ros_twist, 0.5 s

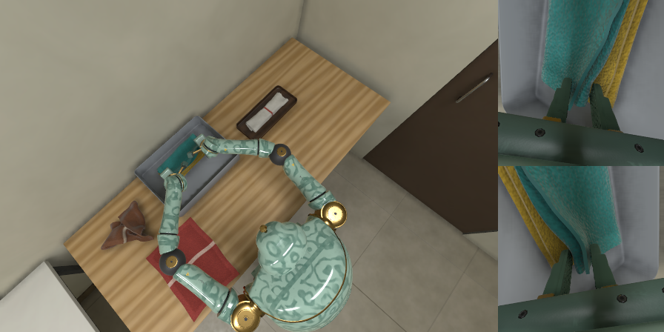R 820 -100 56, 57 3 -82, 82 -3 57, 25. L 802 104 57, 57 -1 -82, -82 -4 -57, 25. Base. Camera 278 70 1180, 25 -22 -94, -71 -70 -2

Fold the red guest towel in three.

right_twist: {linear: {x: -0.074, y: -0.001, z: 0.020}, angular: {x: -0.01, y: 0.33, z: 0.00}}
right_gripper: {position: 0.028}
left_twist: {linear: {x: -0.070, y: 0.001, z: 0.023}, angular: {x: 0.00, y: 0.33, z: 0.00}}
left_gripper: {position: 0.028}
cmd_vel: {linear: {x: 0.000, y: 0.000}, angular: {z: 0.000}}
